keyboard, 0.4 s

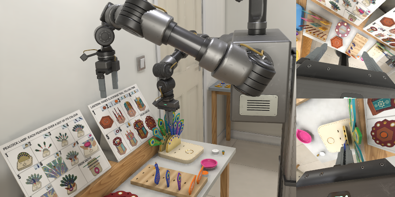R 77 632 1624, 6 99 9, -81 0 59, 4. L -169 326 1201, 0 100 0, 27 0 96, 110. Base. Camera 1571, -2 29 96, 100 6 0

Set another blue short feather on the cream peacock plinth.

R> f11 w3 x4
